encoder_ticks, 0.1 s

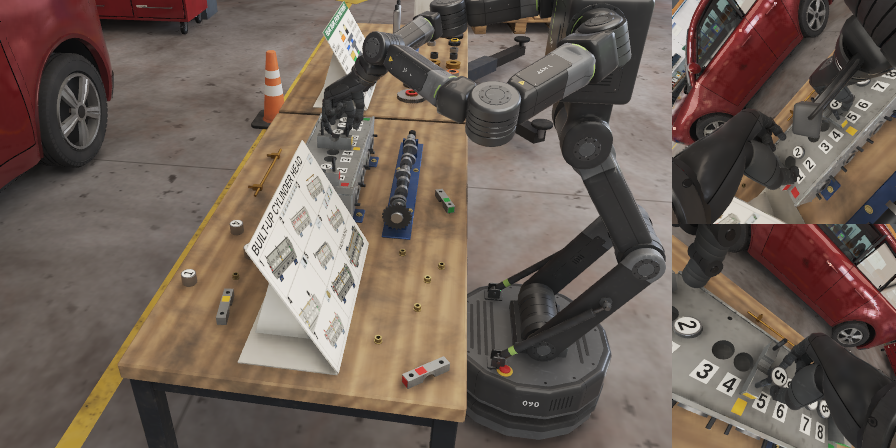R joints 79 -1 -92 59 46 -66 71, 603 73 152, 0 0 -100, 100 0 0, 17, tips 16 23 125, 16 65 126, 7 45 63, -10 43 56, -22 42 51. L joints 71 48 -65 96 61 -68 28, 560 217 243, 0 0 -100, -96 30 0, 29, tips 15 -16 124, 15 -78 126, 6 -44 74, -10 -40 66, -22 -39 60. Torso joints 374. Base. Camera 333 1588 860, 15 -82 -55, -99 -17 -1
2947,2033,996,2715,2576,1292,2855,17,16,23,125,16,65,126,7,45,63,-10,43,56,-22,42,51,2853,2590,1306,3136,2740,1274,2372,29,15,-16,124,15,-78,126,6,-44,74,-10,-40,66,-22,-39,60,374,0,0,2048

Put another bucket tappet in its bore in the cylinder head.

2945,2030,996,2706,2576,1298,2850,2,18,42,120,18,46,120,7,45,63,-10,43,55,-22,42,51,2853,2590,1306,3136,2740,1274,2372,29,15,-16,124,15,-78,125,6,-44,74,-10,-40,65,-22,-39,59,374,0,0,2048
